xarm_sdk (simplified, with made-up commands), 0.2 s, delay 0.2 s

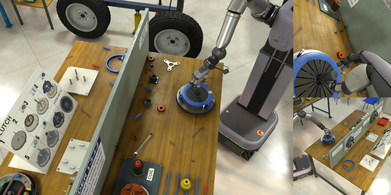R 567 -189 149, 0 0 -100, 93 -37 0, 36, tips 12 15 105, 20 63 106, 5 64 106, -8 33 55. Base. Camera 1463 282 1244, -46 -43 -78, -69 73 0
arm.set_servo_cartesian([566.5, -188.9, 148.9, -179.8, -0.1, 68.3])
arm.set_gripper_position(379)
arm.move_thumb(12.4, 14.8, 104.5)
arm.move_index(20.4, 63.2, 105.8)
arm.move_middle(5.1, 63.6, 105.6)
arm.move_ring(-8.4, 33.4, 55.2)
base.move(0.0, 0.0, 0.0)

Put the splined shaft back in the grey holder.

arm.set_servo_cartesian([566.6, -189.1, 134.0, -179.9, -0.1, 68.3])
arm.move_thumb(12.0, 14.8, 104.2)
arm.move_index(20.4, 63.2, 105.7)
arm.move_middle(5.1, 63.7, 105.5)
arm.move_ring(-8.4, 33.8, 54.6)
base.move(-0.1, 0.2, 0.0)
